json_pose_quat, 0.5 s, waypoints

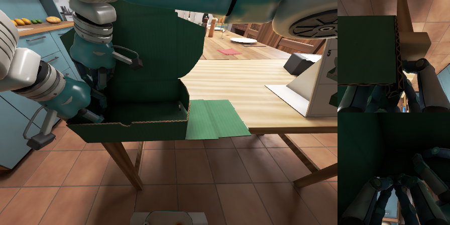R 435 195 860, 13 41 -90, -67 71 23, 0, tips 0 -5 123, 5 0 122, 0 6 127, -6 0 125. L 382 198 803, 44 -4 -90, -63 70 -34, 14, tips 0 14 121, 14 0 121, 0 -13 121, -14 0 121. Base. Head 0 43. Camera 158 0 1014, 73 0 -68, 0 -100 0
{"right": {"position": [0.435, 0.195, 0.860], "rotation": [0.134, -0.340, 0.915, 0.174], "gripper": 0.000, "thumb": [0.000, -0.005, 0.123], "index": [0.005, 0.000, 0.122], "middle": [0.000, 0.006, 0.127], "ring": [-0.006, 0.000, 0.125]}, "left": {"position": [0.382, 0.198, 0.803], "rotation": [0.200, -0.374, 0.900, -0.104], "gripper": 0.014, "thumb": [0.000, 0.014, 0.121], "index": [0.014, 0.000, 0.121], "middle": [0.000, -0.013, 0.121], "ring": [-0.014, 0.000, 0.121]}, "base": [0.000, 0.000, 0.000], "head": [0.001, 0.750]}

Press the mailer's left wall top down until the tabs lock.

{"right": {"position": [0.435, 0.188, 0.847], "rotation": [0.126, -0.344, 0.915, 0.169], "thumb": [0.000, 0.021, 0.103], "index": [-0.027, 0.000, 0.095], "middle": [0.000, -0.034, 0.090], "ring": [0.031, 0.000, 0.090]}, "left": {"position": [0.382, 0.196, 0.803], "rotation": [0.198, -0.371, 0.901, -0.107], "gripper": 0.000, "thumb": [-0.001, 0.010, 0.119], "index": [0.012, 0.002, 0.121], "middle": [-0.003, -0.012, 0.120], "ring": [-0.005, 0.002, 0.116]}, "head": [0.000, 0.749]}
